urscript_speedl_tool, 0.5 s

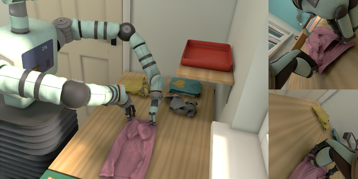R -1 699 880, 18 97 -18, 39 10 92, 0, tips 13 35 102, 19 48 105, 4 46 104. L 110 700 848, 11 98 -14, 22 12 97, 0, tips 14 -35 102, 17 -47 105, 4 -47 104. Base. Camera 723, 1 52 86, 100 -2 0

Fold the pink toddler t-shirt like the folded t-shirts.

speedl(in_tool([-0.008, 0.054, -0.023, 0.01, -0.10, -0.01]), a=5) # right
rq_move(255) # right
set_thumb([-0.003, -0.016, 0.008]) # right
set_index([-0.001, 0.010, 0.005]) # right
set_middle([0.000, 0.001, 0.003]) # right
speedl(in_tool([-0.020, 0.051, -0.023, 0.09, -0.02, -0.01]), a=5) # left
rq_move(255) # left
set_thumb([0.000, 0.000, 0.000]) # left
set_index([0.000, 0.000, 0.000]) # left
set_middle([0.000, 0.000, 0.000]) # left
set_base([0.000, 0.000, 0.000])
